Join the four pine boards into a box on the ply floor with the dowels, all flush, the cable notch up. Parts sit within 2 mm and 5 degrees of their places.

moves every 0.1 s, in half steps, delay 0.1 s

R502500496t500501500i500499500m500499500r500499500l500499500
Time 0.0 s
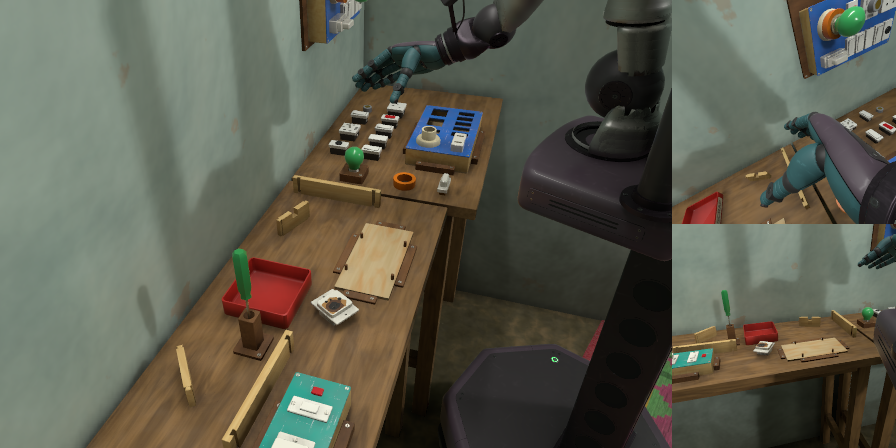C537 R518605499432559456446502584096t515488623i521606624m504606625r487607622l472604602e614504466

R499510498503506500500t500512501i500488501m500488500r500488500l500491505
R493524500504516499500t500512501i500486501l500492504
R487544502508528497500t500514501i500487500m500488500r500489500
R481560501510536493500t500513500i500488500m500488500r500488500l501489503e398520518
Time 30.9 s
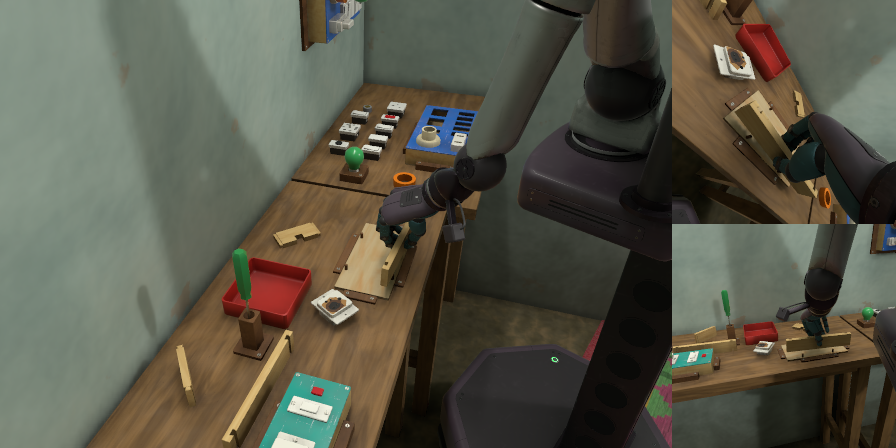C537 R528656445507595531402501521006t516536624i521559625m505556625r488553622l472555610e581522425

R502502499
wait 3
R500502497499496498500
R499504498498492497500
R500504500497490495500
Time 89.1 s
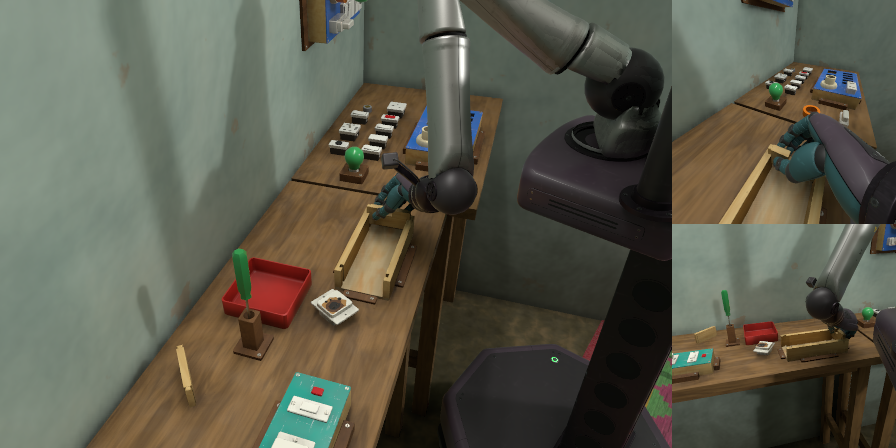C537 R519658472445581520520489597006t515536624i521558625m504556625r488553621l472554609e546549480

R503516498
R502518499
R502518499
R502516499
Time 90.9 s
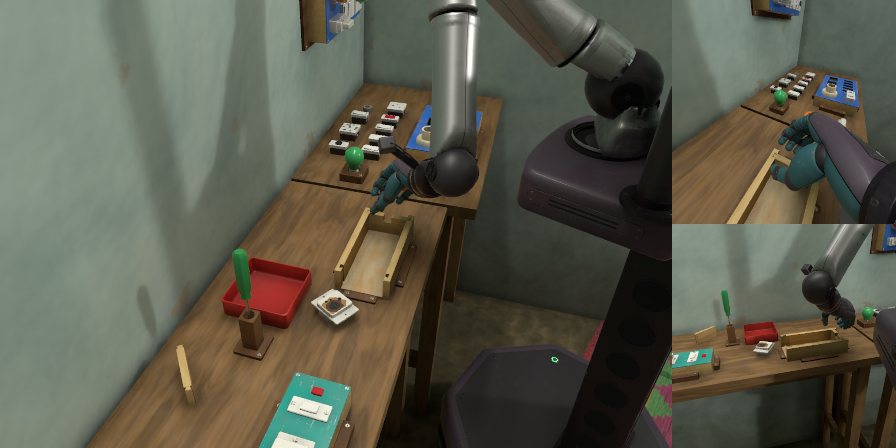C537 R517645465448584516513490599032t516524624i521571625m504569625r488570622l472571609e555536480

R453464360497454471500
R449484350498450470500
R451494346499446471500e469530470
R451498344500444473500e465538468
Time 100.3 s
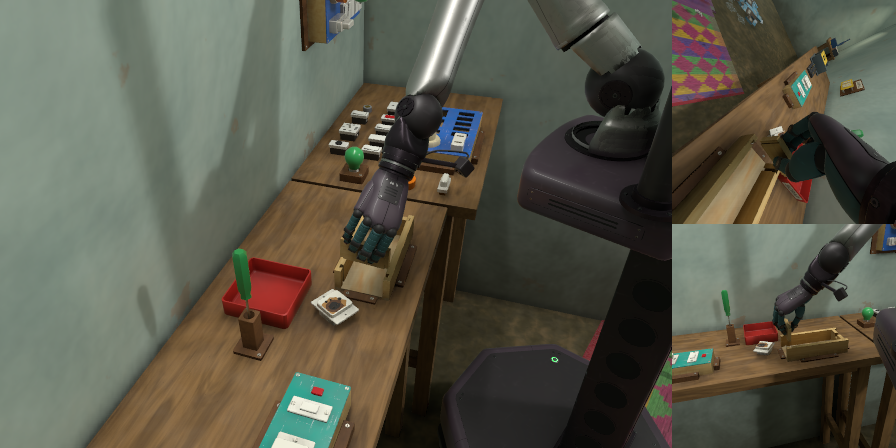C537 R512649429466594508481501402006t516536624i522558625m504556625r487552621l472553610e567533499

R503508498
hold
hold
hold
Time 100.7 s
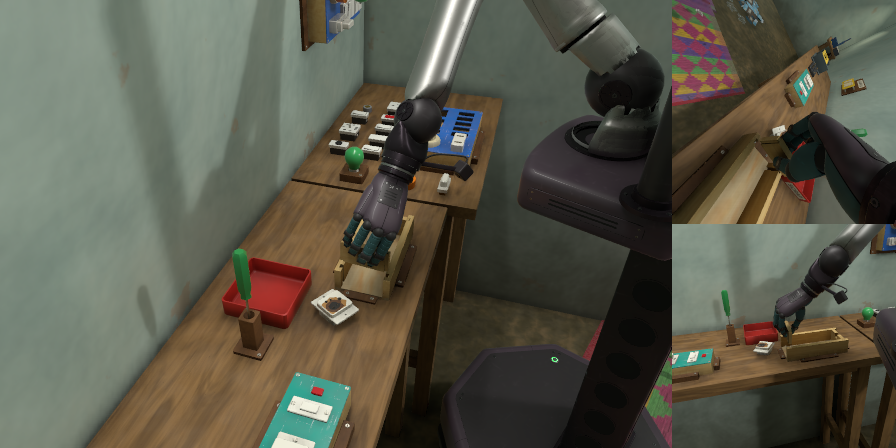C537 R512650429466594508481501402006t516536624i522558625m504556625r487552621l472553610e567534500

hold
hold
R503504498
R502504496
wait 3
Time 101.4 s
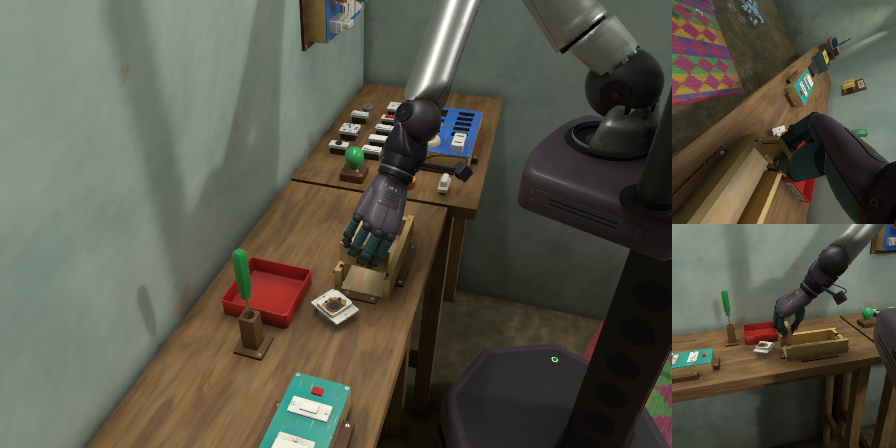C537 R512650428466594508481501402006t516536624i522558625m504556625r487552621l472553610e566534500

R505504497502496499500
R505506497503490498500
R503506498503488498500
R502506499504486499500
R502506499
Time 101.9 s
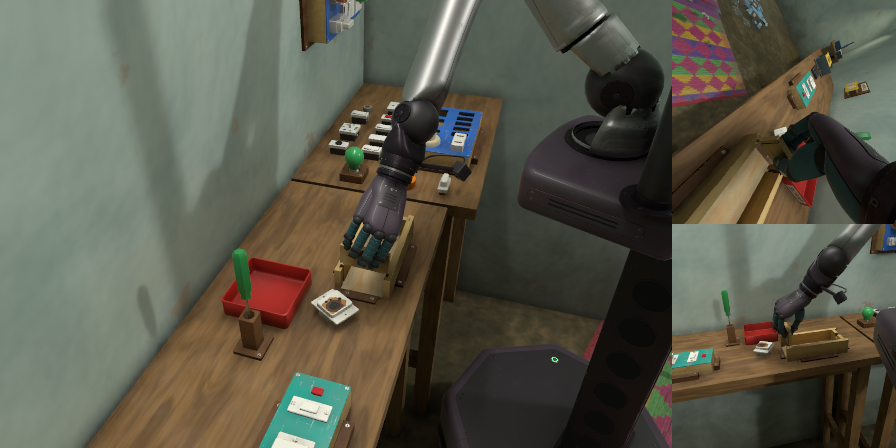C537 R512650428467594508485503401006t516536624i522558625m504556625r487552621l472553610e566532496

R503508498t498520492i498487495r501496498
hold
R503506498
hold
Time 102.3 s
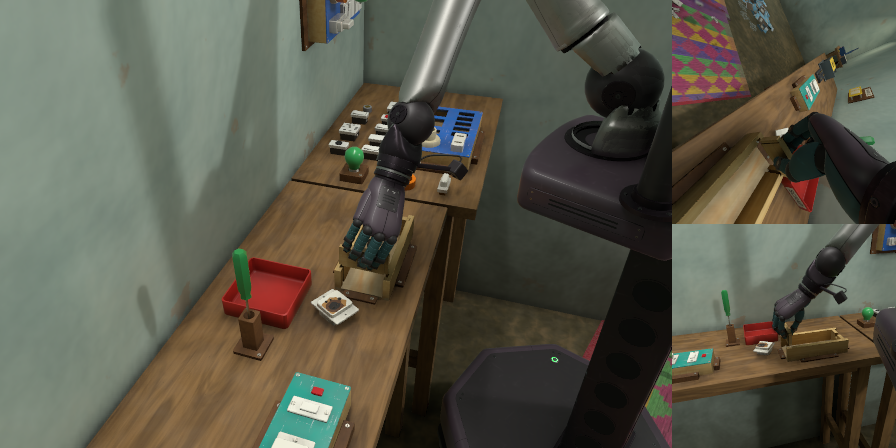C537 R512651428466594508489504401006t515536624i520559625m504556625r487552621l472553610e565531494

hold
hold
R504504499502500499500
R504508502500500497500
R504510502
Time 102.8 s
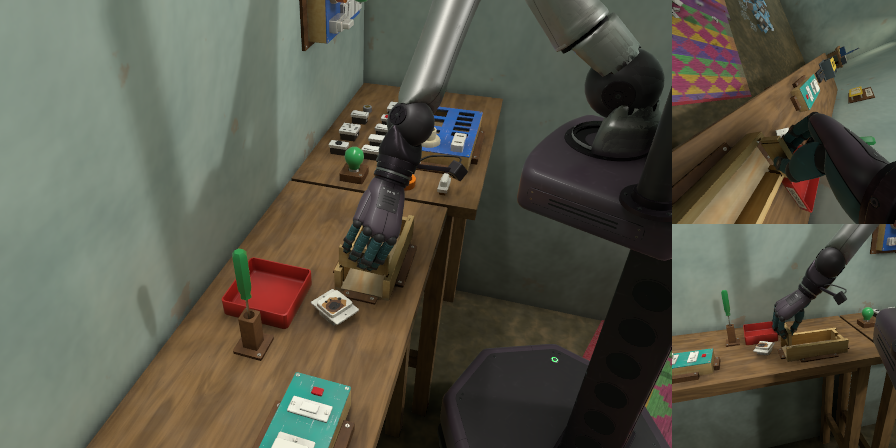C537 R512652428467594508489505401006t515536624i520559625m504556625r487552621l472553610e565531493

R503510500
R503510498
R503510498
R503510498
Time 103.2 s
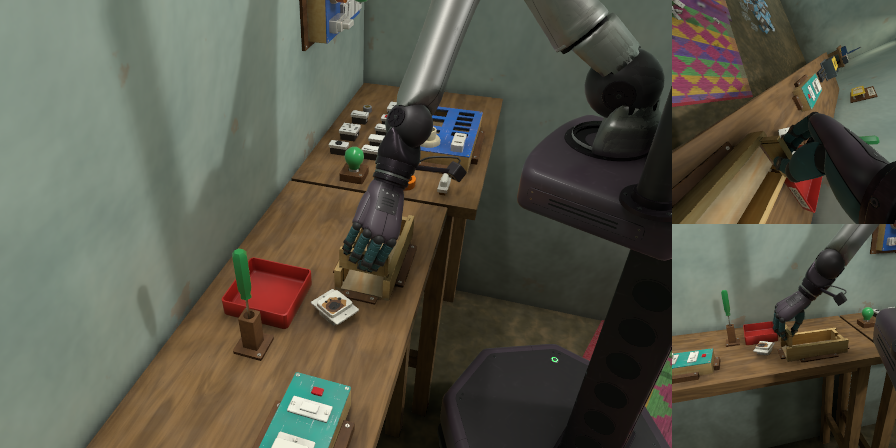C537 R512653429468594508489505401006t515536624i520559625m504556625r487552621l472553610e564532493

R504510499
R504512499
R504512499
R503514498
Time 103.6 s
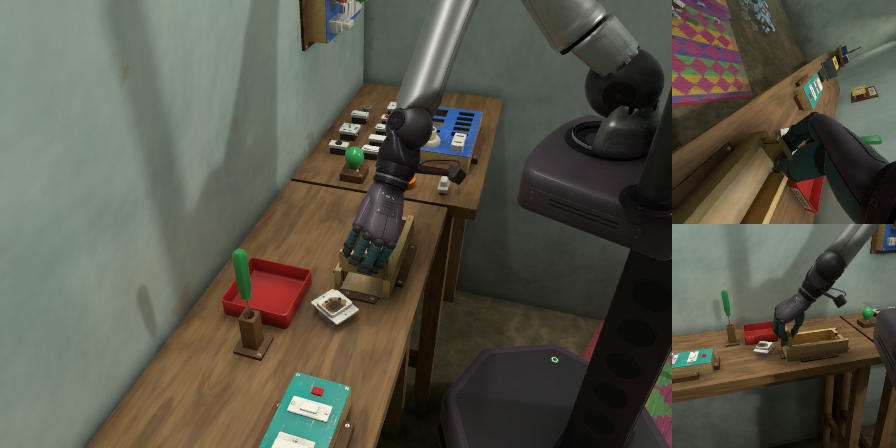C537 R512654429468594508489505401006t515536624i520559625m504556625r487552621l472553610e563534495

R502514499
R502516499
R504516499
R504516499
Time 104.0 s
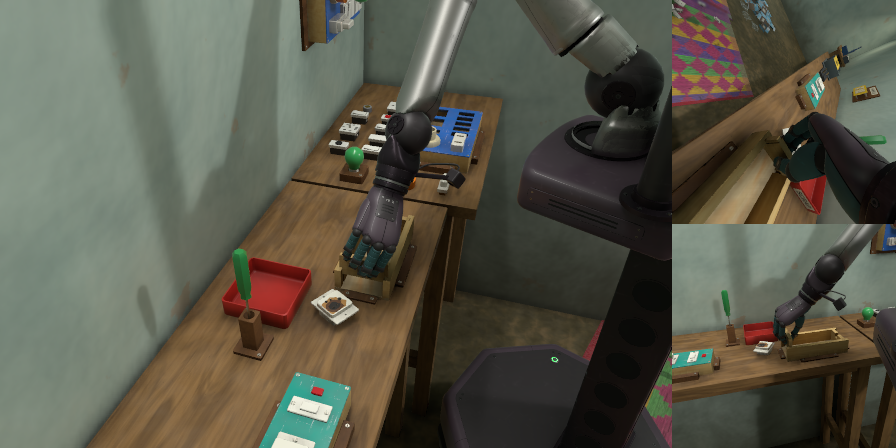C537 R512656429468594508489505401006t515536624i520559625m504556625r487552621l472553610e562535496

R504518499
R503518498
R503518498
R503516498
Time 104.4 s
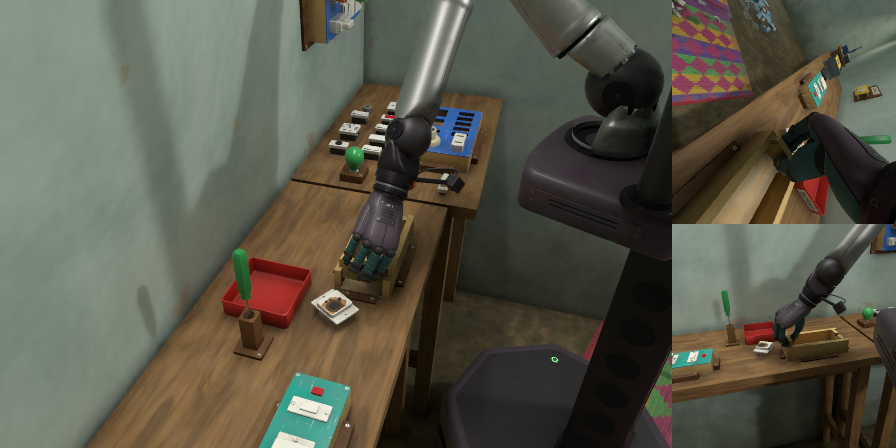C537 R512659429468594508489505401006t515536624i520559625m504556625r487552621l472553610e560538497

R504516499
R504516499
R504518499
R503518498
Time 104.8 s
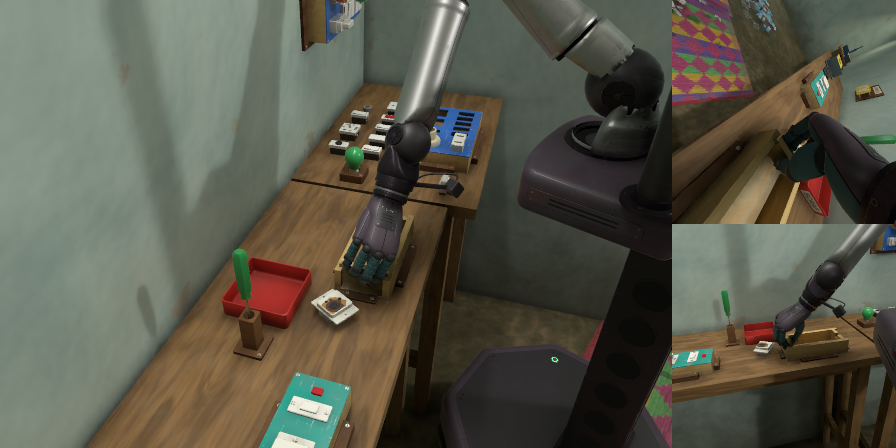C537 R512661429468594508489505401006t515536624i520559625m504556625r487552621l472553610e559542499

R503518498
R504514499t498520492r501497499
R504500499
hold
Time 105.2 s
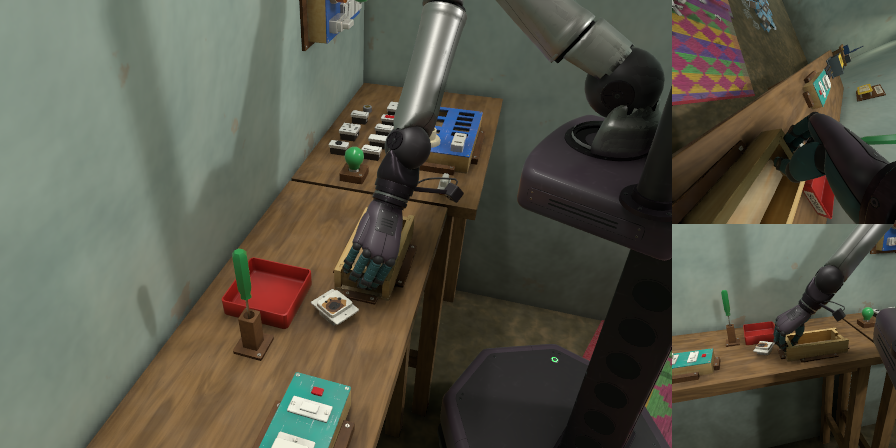C537 R512663429467594508489505401006t515536624i520558625m504556625r488552621l472553610e558544500

hold
hold
hold
hold
Rt499518493i500488496
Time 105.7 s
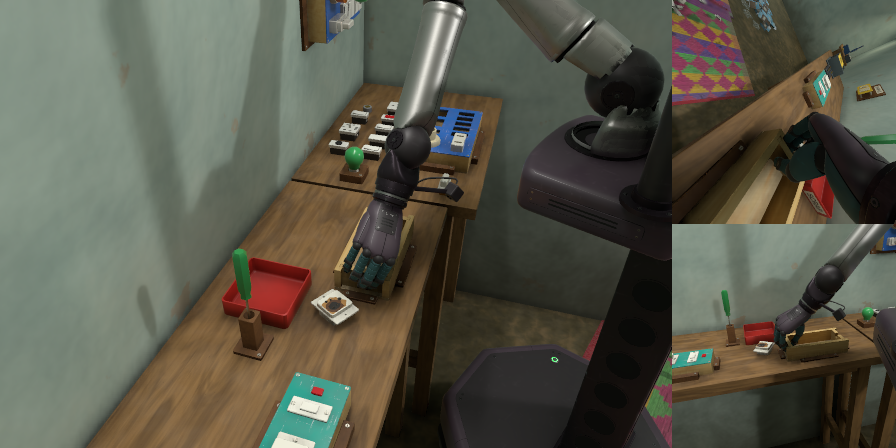C537 R512663429468594508489505401006t514536624i520558625m504556625r488552622l472553610e558543500

R503498498t499508497i500495498m500498499r500499499
Rt500499500i500501500m500501500r500501500
R503494498t500498500i500503500m500503500r500503500l500503500
R504480499t500496500i500504500m500505500r500505500l500505500
R504460499t500487500i500513500m500513500r500516500l500518500
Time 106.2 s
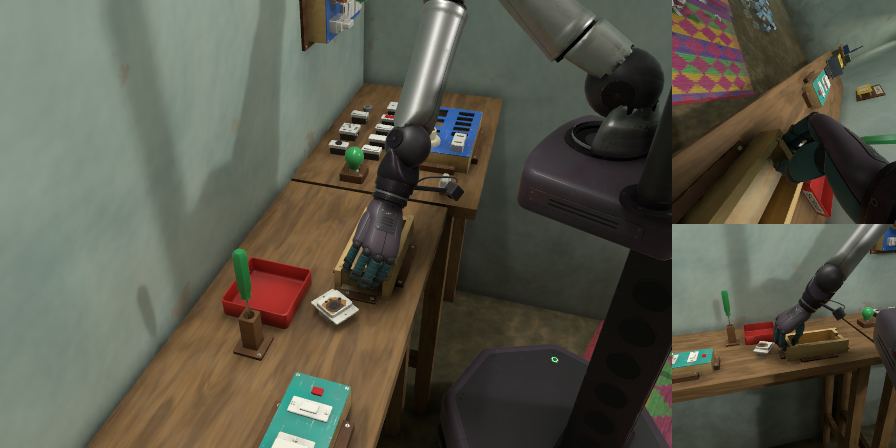C537 R512662429468594508489505401010t515534624i520561625m504558625r488554621l472555610e559542499

R507432500501500502500t500484500i500515500m500513500r500520500l500517500
R513410501501498504500t500488500i500510500m500513500l500513500
R532402507503498515500r500508500l500509499
R556406514503498525500i501500500
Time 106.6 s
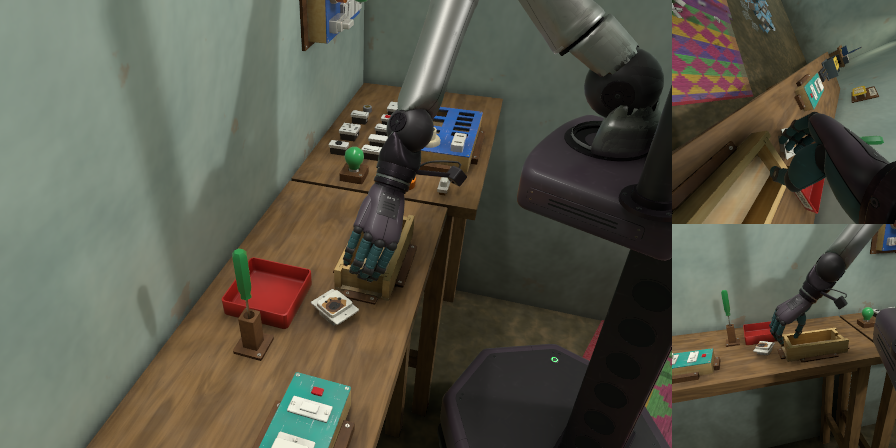C537 R513650429466594508489505401040t515519624i520575625m504573625r488574622l472573610e569528494

R575424520504500534500
R582440523505498538500e587532632
R577452522504498537500e576548625
R564460518503498532500e568546604
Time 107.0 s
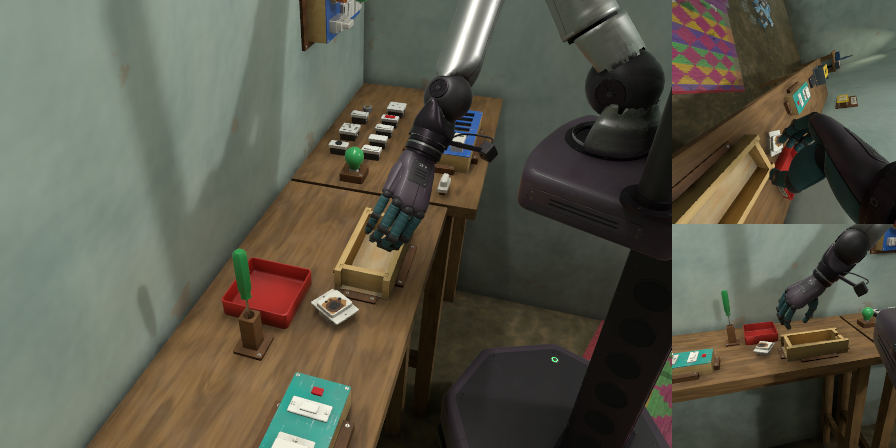C537 R524638432450586510489505401042t515518624i521575625m504575625r488576622l472578609e583529511

R548470513503500525500e553536573
R533482506501500519500e539526548
R521490502501500512500e526516530
Re518510519
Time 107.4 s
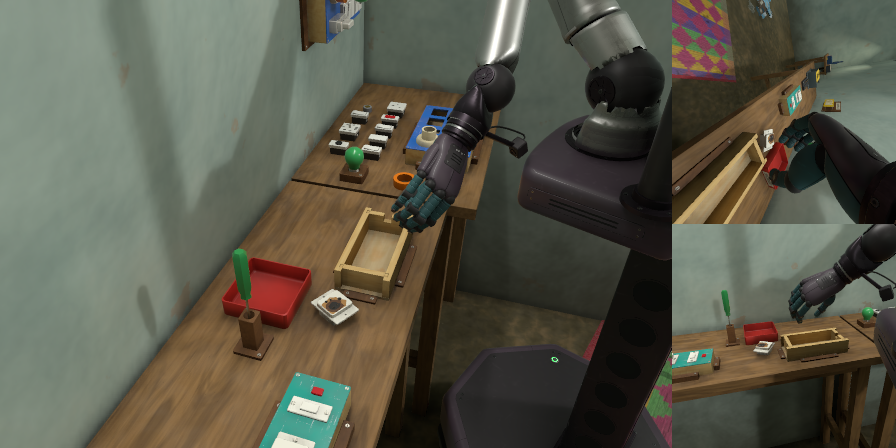C537 R531632435439578510489505401042t515518624i521575625m504575625r488576622l472578609e589534520

hold
R505502497
hold
hold
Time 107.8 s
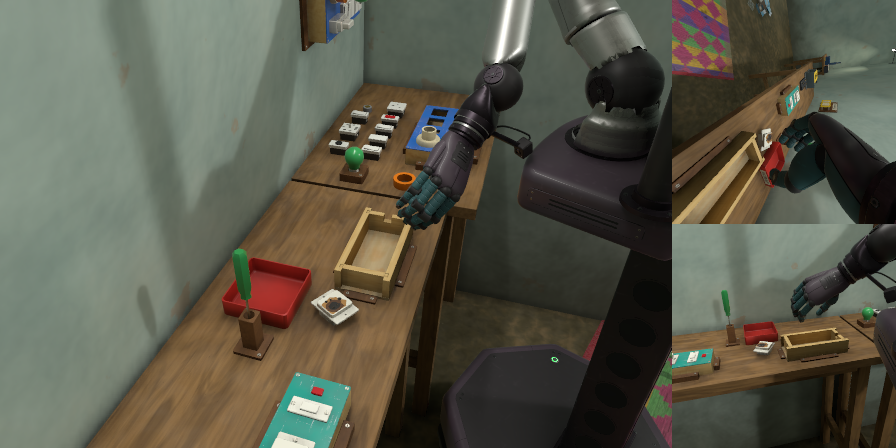C537 R531632435437577510489505401042t515518624i521575625m504575625r488576622l472578609e590534520

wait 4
R499502496
hold
hold
hold
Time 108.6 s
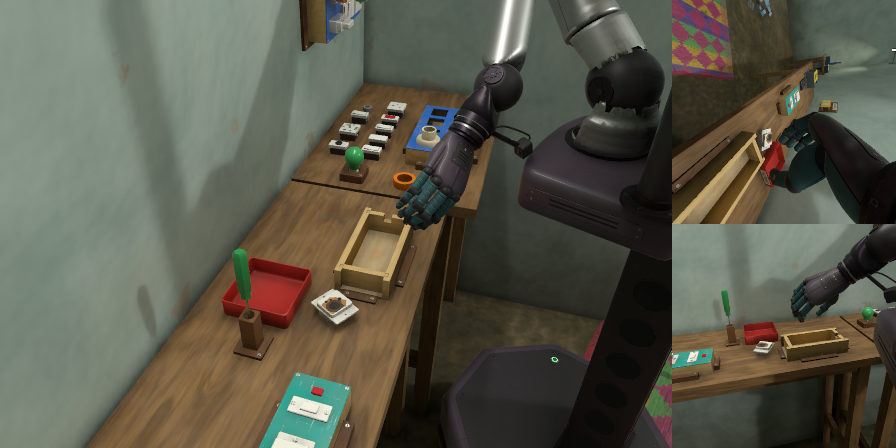C537 R531632435437577510489505401042t515518624i521575625m504575625r488576622l472578609e590534520

hold
hold
hold
hold
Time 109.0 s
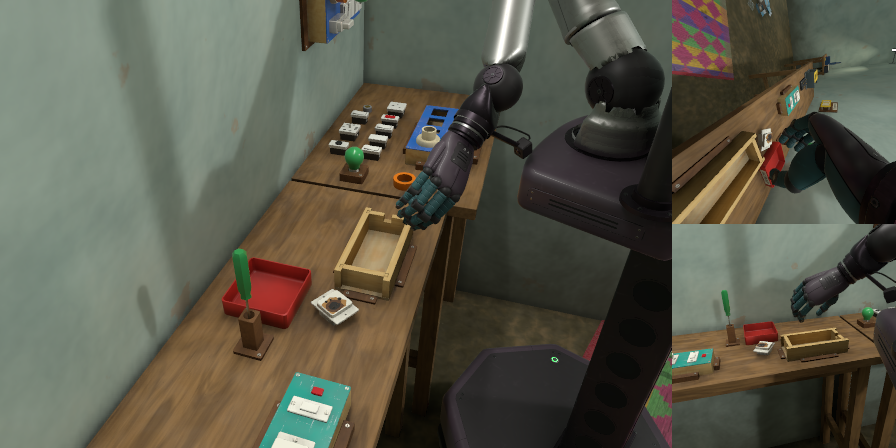C537 R531632435437577510489505401042t515518624i521575625m504575625r488576622l472578609e590534520

hold
hold
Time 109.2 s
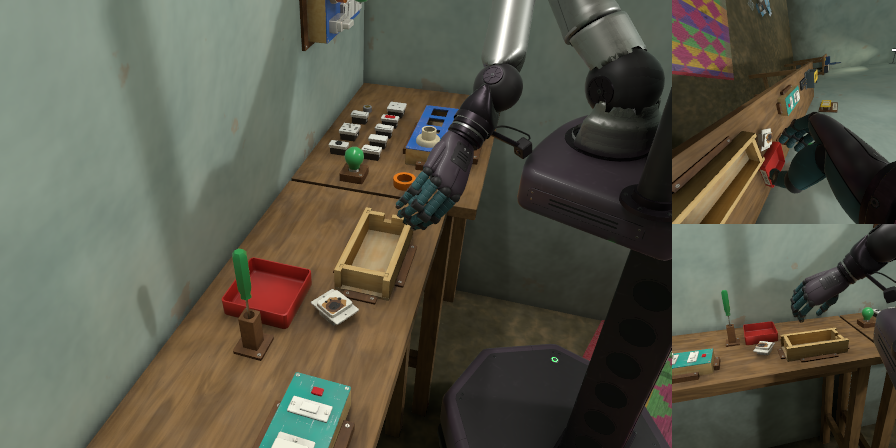C537 R531632435437577510489505401042t515518624i521575625m504575625r488576622l472578609e590534520

hold
hold
hold
hold
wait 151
done
